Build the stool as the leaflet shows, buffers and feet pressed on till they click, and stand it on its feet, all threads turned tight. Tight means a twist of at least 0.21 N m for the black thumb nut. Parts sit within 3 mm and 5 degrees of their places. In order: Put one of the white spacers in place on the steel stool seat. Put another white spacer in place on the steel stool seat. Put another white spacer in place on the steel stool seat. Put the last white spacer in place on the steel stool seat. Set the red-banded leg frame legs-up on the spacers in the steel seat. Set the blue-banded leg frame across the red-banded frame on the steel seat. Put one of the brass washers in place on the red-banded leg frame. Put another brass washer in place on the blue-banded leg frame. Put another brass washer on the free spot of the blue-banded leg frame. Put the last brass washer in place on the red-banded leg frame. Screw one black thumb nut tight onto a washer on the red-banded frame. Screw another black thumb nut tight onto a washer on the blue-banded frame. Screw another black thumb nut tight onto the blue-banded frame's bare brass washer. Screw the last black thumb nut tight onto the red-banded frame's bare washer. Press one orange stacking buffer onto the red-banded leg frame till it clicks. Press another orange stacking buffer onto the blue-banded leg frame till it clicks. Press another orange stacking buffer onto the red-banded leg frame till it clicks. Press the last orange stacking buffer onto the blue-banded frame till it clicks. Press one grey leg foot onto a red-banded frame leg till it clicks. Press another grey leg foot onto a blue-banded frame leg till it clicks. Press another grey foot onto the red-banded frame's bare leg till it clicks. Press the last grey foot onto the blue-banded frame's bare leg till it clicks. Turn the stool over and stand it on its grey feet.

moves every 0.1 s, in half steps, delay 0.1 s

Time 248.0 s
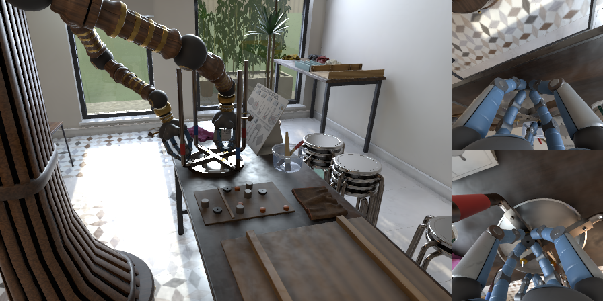C524 R504657611500600500428500431024t500479678i522500678m501522678r479501677e475539523 L456666607538592495446527580016t500518679i518500679m500482679r482500679e352566671

R499500498500530500500
R499500498500558500500e496500508
R499500498502582499500
R499500498502592499500 Lr495502503
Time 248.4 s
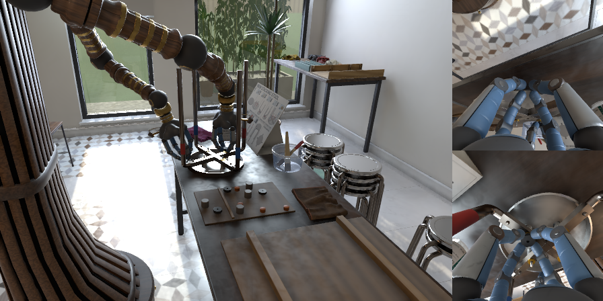C524 R504657611500600500406500467024t500478678i523500678m501522678r479501677e475539522 L457666607538592494446527580016t500518679i518500679m500482679r481500678e352566671

R499500498500594500500r519499489e491504509
R499500498500594500500
R499500498500594500500 Lr495502503
R499500498500594500500e493506507 Lm499500501r495502503
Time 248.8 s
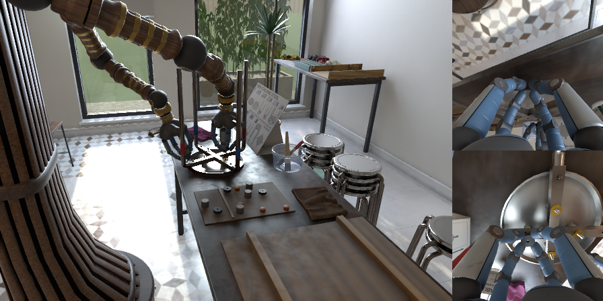C524 R505657611500600500404500529024t500478678i523500678m501522678r479501677e475540522 L457666607538592494446527580016t500518679i518500679m500482679r482500679e352566671

R499500498500594500500
R499500498500594500500
R499500498502594499500e485534493 Lr496502503
R497500500502596499500i479500488m499480489e475554489
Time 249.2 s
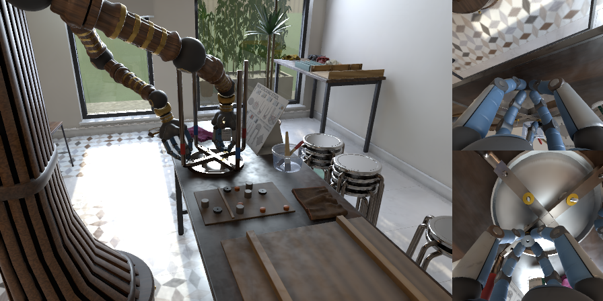C524 R505657611500600500447501585024t500478678i523499678m501522677r479500677e474541522 L456666607538592494446527580015t500518679i518500679m500482679r482500679e352566671

R497500500503598500500e467564492
R499500498503598500500e463562497
R499500498500598500500m500482490
R499500498499600498500
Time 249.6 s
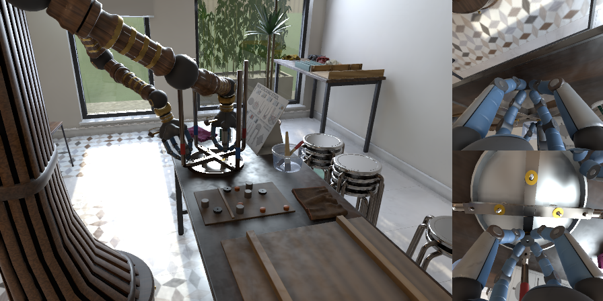C524 R505657611500600500519500598024t500478678i522500678m500522677r478500677e468554519 L457666607538592495446527580015t500518679i518500679m500483679r482500679e352566671

R499500498500598497500
R499500498502598499500
R499500498502598499500 Lm500499500r495502502
R499500498502598499500
